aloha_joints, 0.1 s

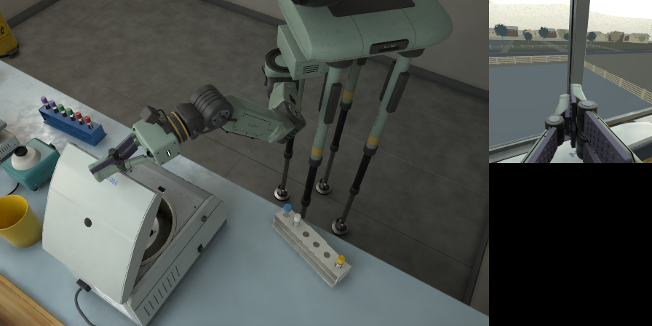R joints -77 110 46 48 99 52 1, 762 561 467, 92 39 -11, 39 -92 4, 0. Torso joints 592. Camera 594 1041 1058, -13 -59 -79, -98 22 -1
[-1.352, 1.916, 0.805, 0.846, 1.736, 0.906, 0.026, 0.00, 0.592]

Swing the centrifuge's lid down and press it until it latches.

[-1.356, 1.913, 0.806, 0.853, 1.737, 0.906, 0.022, 0.00, 0.592]
